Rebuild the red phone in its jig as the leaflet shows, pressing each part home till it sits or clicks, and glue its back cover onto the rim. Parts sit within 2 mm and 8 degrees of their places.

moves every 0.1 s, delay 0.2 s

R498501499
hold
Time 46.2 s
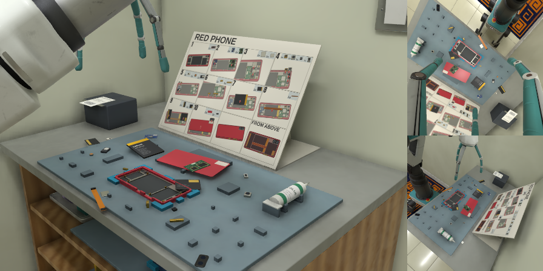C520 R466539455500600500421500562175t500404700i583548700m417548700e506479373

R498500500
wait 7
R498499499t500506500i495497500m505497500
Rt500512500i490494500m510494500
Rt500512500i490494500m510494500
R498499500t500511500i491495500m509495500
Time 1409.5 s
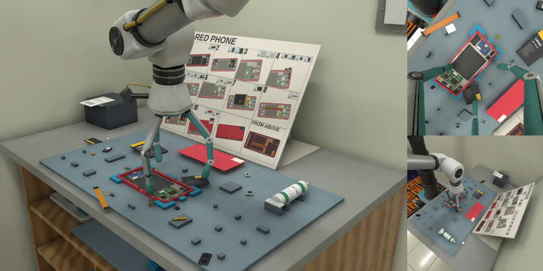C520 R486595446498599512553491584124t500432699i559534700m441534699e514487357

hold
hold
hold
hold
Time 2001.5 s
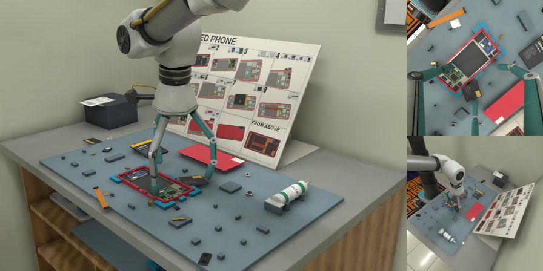C520 R487596446496599510546493588124t500431699i559534700m441535700e515485358

hold
Rt500501501
hold
hold
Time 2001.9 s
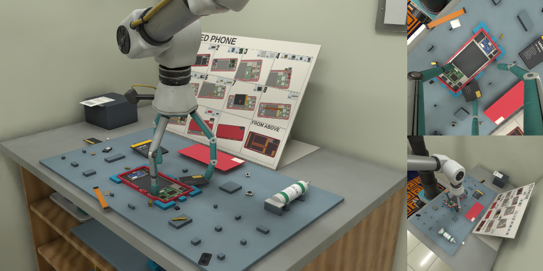C520 R487596446496599510546493588124t500431699i559534700m441535700e515485358

hold
hold
hold
hold
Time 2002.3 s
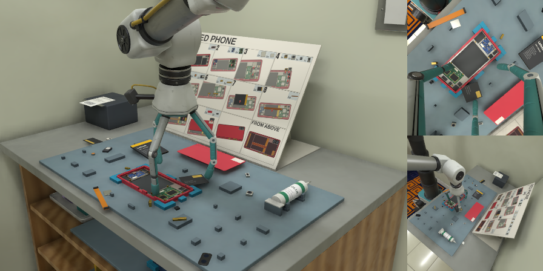C520 R487596446495599510546493588124t500431699i559534700m441535700e515485358

hold
hold
Rm500499500
hold
Rt500502501
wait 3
R499503499
R500499498502503498500
R501494497502505498500t500502500m501499499e502496495
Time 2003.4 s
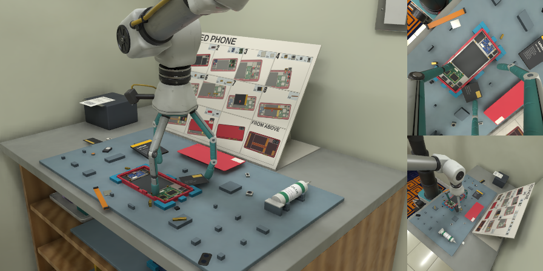C520 R487596446495599510546493588124t500432700i559534700m440534700e515485358

R501493497502505498500
Rt500500499
Rt500498500m499501501
Rt500498500
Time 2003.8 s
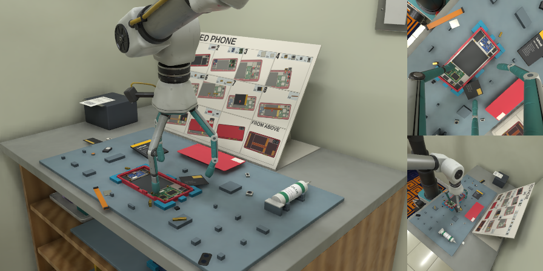C520 R488594445497599512550491586122t500434700i559534700m442533699e515484357

R499505500500500500500
R498509500500500501500
R497510501500497501500
R496507502500495500500
R496505501500495500500
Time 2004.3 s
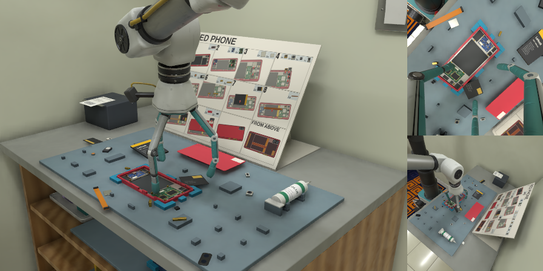C520 R488595445497599512551491586124t500432700i559534700m440534700e515484356

hold
Rt500501500
hold
hold
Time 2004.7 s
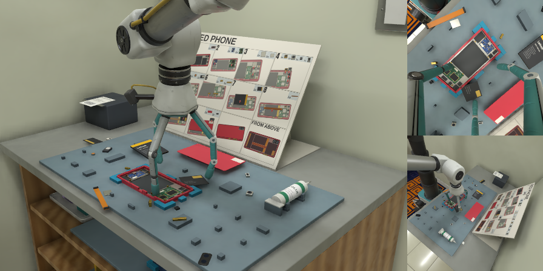C520 R487596446496599511546492588124t500431699i559534700m441534700e515485358

Rt500501501
hold
hold
hold
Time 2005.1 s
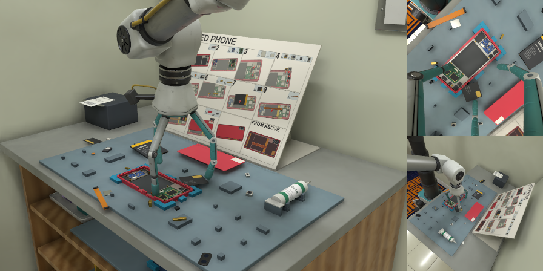C520 R487596446495599511546493588124t500431699i559534700m441534700e515485358

hold
hold
hold
hold
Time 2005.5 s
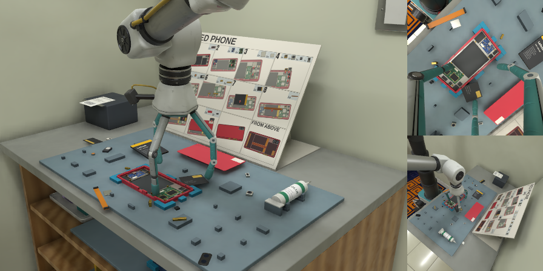C520 R487596446495599510546493588124t500431699i559534700m440534700e515485358

hold
hold
hold
hold
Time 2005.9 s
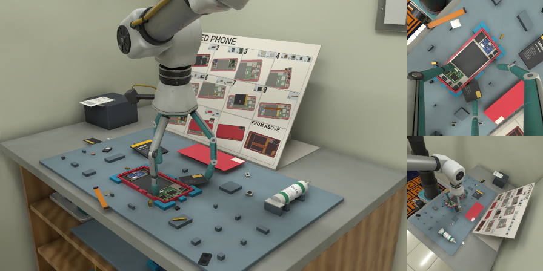C520 R487596446495599510546493588124t500431699i559534700m440535700e515485358

hold
Rt500502500m501499499
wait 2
R499503499
R500498499501503498500
R501493498502505498500t500501501
R501493498502505498500t500501501m500500501
Rt500499500
R499498499
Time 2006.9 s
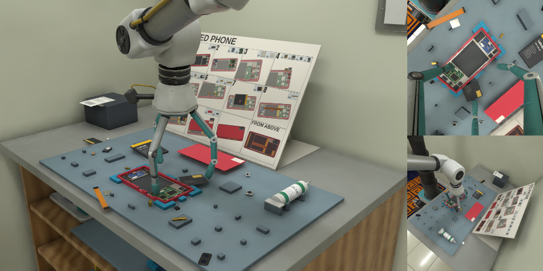C520 R488595446497599511548492587123t500433700i559534700m441534699e515485358

R498500500
R498504500
R498509500499500501500
R497510500499497501500
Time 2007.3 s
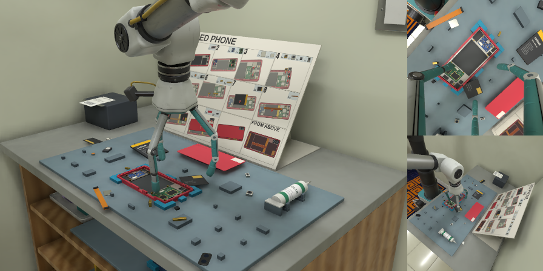C520 R488594446498599512550491586124t500432700i559534700m441534700e515484356

R496508501499495501500
R496505501500495500500
hold
hold
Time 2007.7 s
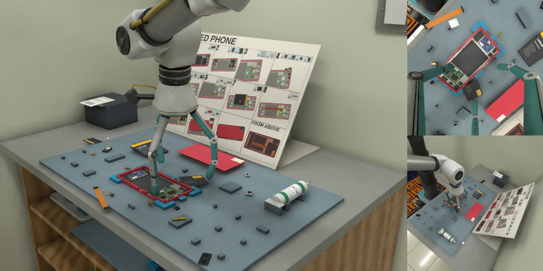C520 R488596446496599511548492587124t500431699i559534700m441534700e515485357

hold
hold
hold
hold
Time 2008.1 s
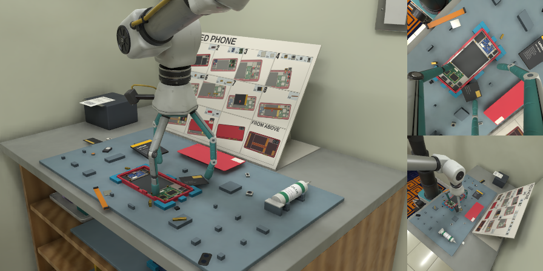C520 R487596446496599510546493588124t500432699i559534700m441534700e515485358

hold
hold
hold
Rt500500501
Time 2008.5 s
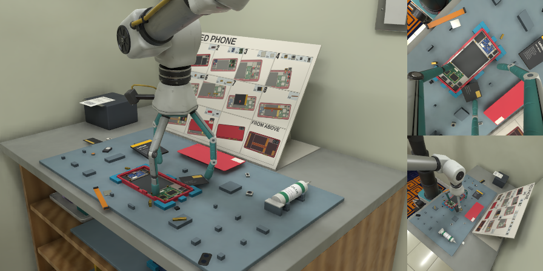C520 R487596446496599510546493588124t500432699i559534700m441534700e515485358

hold
hold
hold
hold
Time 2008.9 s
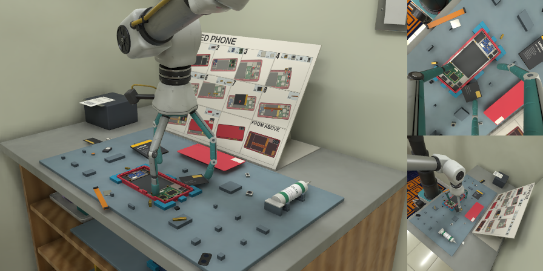C520 R487596446496599510546493588124t500431700i559534700m441534700e515485358

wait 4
Rm500500499
hold
hold
R499503498t500501500
R500499498502503498500m500500501
R501494497502506498500
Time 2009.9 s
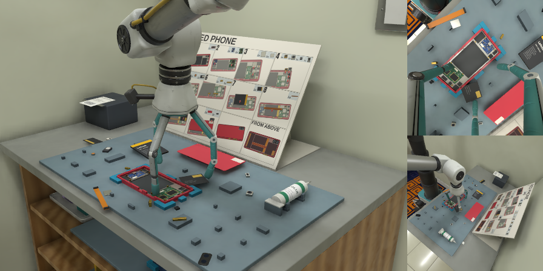C520 R487596446496599510546493588124t500431700i559534700m441534699e515485359

R501493497
R500494498
Rt500499500
R498500500
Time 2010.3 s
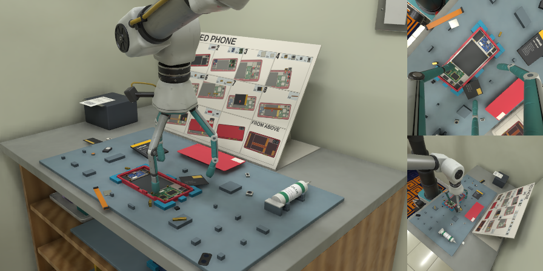C520 R488594445497599512550491586123t500432700i559534700m441534700e515485357

R498505500
R498509500
R497510500500497501500
R496508501500494501500e500499509
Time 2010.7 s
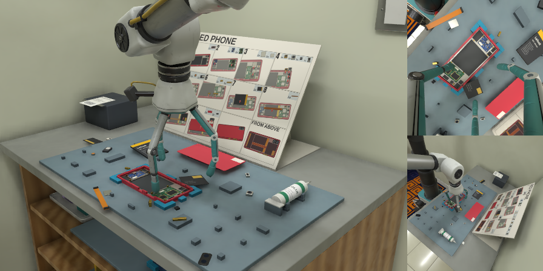C520 R488594446498599512551491586124t500432700i559534700m441534700e515485356

Re500498508
R497505500
hold
hold
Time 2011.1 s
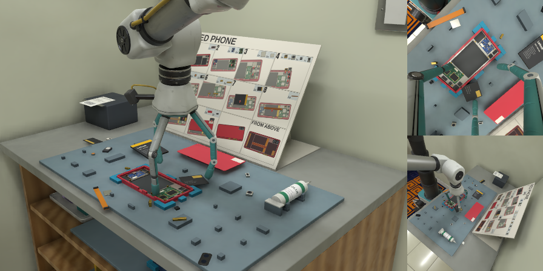C520 R487596446496599511546492588124t500431699i559534700m441534700e515484358

hold
hold
hold
hold
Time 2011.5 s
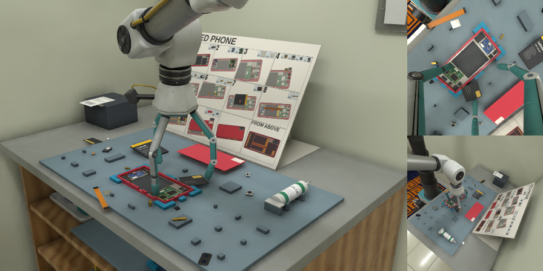C520 R487596446495599510546493588124t500431699i559534700m441534700e515484359

hold
Rt500501501
hold
hold
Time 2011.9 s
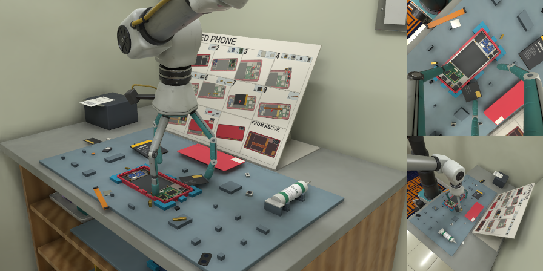C520 R487596446495599510546493588124t500431699i559534700m441534700e515484359

hold
hold
hold
Rt500501500
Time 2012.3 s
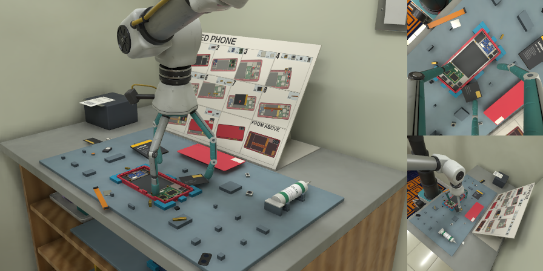C520 R487596446495599510546493589124t500432700i559534700m441534700e515484359

hold
hold
Rm500499499
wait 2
R499503499
R500498498502503498500m500500501
R501494497502506498500
R501493497
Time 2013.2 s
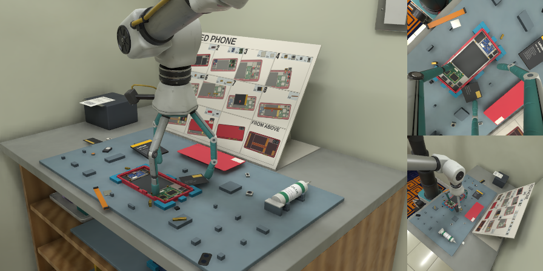C520 R487596446495599510546493588124t500432699i559534700m441534699e515484359

Rt500499500
Rt500499500
hold
R498504500
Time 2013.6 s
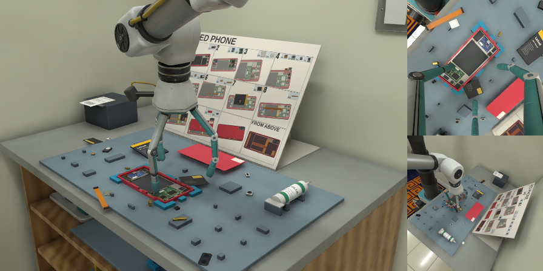C520 R488594445497599512550491586124t500432700i559534700m440534700e515484356

R498509500
R497510501499497500500
R496508501499495500500
R496505501500495500500
hold
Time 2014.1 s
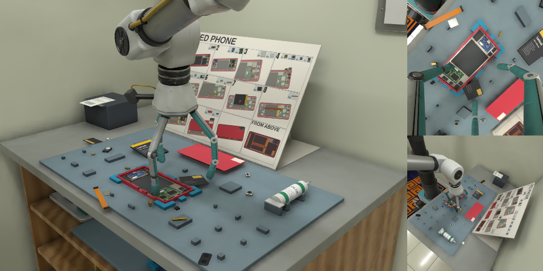C520 R488595446497599512550491586124t500431699i559534700m440534700e515485357

R498504499501499500500
hold
hold
hold
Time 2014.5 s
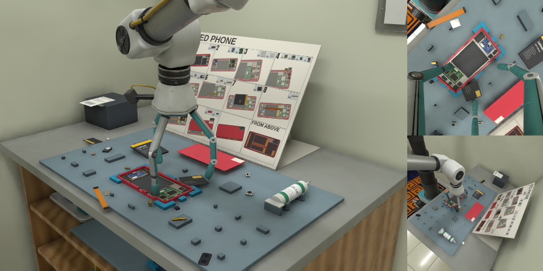C520 R487596446496599511546492588124t500431699i559534700m440534700e515485358

hold
hold
hold
hold
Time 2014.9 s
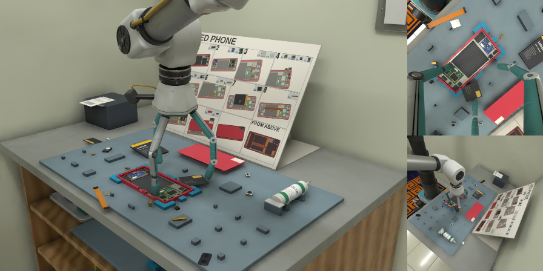C520 R487596446496599510546493588124t500432699i559534700m440534700e515484358

hold
hold
hold
hold
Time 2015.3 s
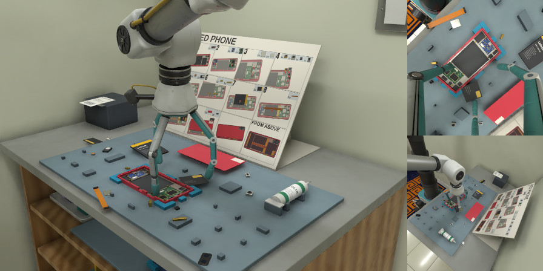C520 R487596446496599510546493588124t500432699i559534700m440534700e515484358

hold
hold
hold
hold
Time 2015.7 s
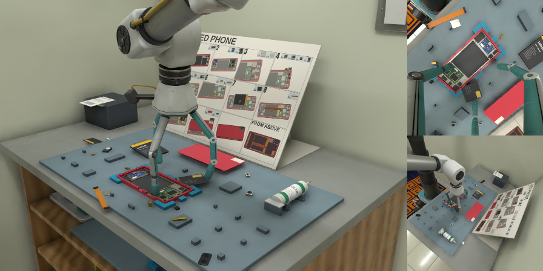C520 R487596446496599510546493588124t500432700i559534700m440534700e515484358

hold
Rt500501501
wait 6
R500499498502503499500
R501494497502506498500
R501493497
Rt500499500
Rt500499499
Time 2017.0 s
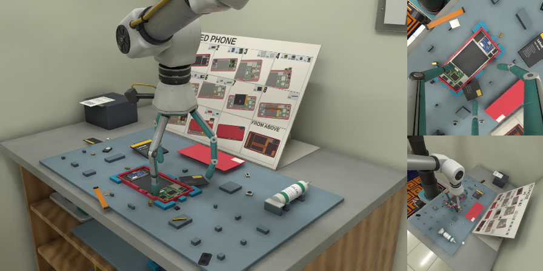C520 R488595446497599511549492587123t500432700i559534700m440534700e515484357

hold
R498505500
R498509500500500501500
R497510501500497501500
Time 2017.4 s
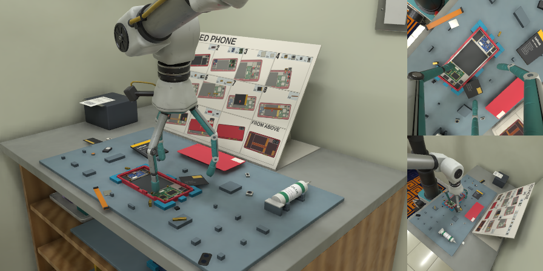C520 R488594445498599512551491586124t500432699i559534700m440534700e515484356

R496507502499495501500
R496505501500495500500
R497505500500497499500
R498504499t500501501
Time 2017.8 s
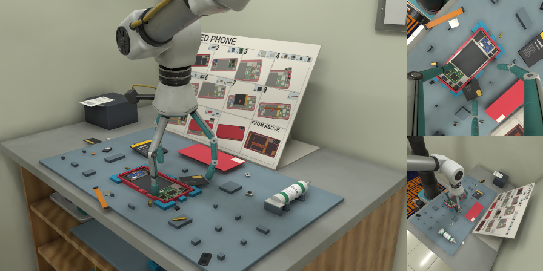C520 R488596446496599511548492588124t500431699i559534700m440534700e515485357

hold
Rt500501501
hold
hold
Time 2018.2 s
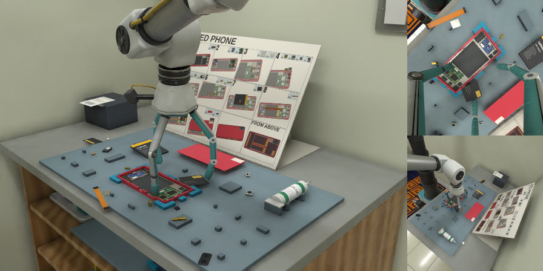C520 R487596446496599510546493588124t500431699i559534700m440534700e515485358

hold
hold
hold
Rt500501501
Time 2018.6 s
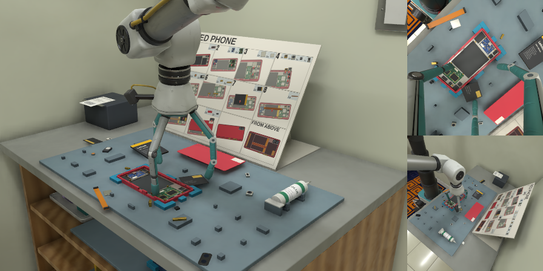C520 R487596446496599510546493588124t500431699i559534700m440534700e515485358

hold
hold
hold
Rt500501500
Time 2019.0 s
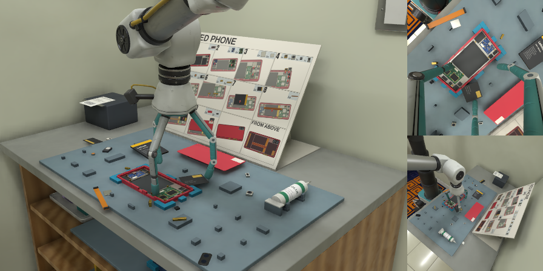C520 R487596446496599510546493588124t500431700i559534700m440534700e515485358

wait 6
R499503499m501500500
R500498498502503499500m501500499
R501494497502505499500
R501493497502505498500
